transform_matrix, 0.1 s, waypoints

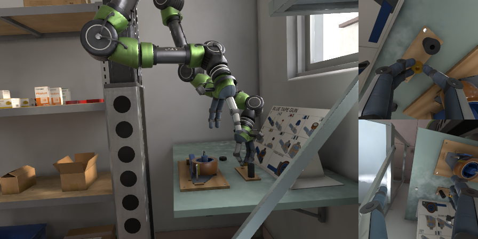R 218 -270 242, 0 0 -100, -26 96 0, 126, tips 0 -75 146, 12 74 147, -12 74 147. L 347 -45 56, 0 0 -100, -85 -52 0, 14, tips 0 16 145, 12 -14 146, -12 -15 147. Base. Camera 53 -958 338, 4 99 -10, 100 -4 -6
right matrix: -0.964 -0.264 0.000 0.218 -0.264 0.964 0.001 -0.270 0.000 0.001 -1.000 0.242; gripper: 0.126; thumb: 0.000 -0.075 0.146; index: 0.012 0.074 0.147; middle: -0.012 0.074 0.147
left matrix: 0.522 -0.853 -0.001 0.347 -0.853 -0.522 0.004 -0.045 -0.004 -0.002 -1.000 0.056; gripper: 0.014; thumb: 0.000 0.016 0.145; index: 0.012 -0.014 0.146; middle: -0.012 -0.015 0.147
base: 0.000 0.000 0.000

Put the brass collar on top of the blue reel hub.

right matrix: -0.964 -0.264 0.001 0.217 -0.264 0.964 -0.001 -0.270 0.000 -0.001 -1.000 0.242
left matrix: 0.600 -0.800 -0.004 0.284 -0.800 -0.600 -0.001 -0.042 -0.001 0.004 -1.000 0.104; gripper: 0.000; thumb: 0.000 0.009 0.142; index: 0.012 -0.009 0.144; middle: -0.012 -0.007 0.144
